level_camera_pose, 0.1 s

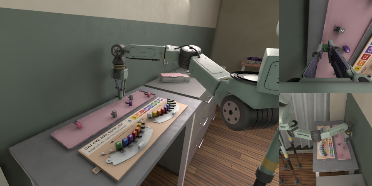R -110 342 823, 0 100 -1, 91 0 -42, 15. Base. Camera 391, 0 38 92, 100 -1 0
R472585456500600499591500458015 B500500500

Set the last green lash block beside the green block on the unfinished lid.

R472579453500600499594500465009
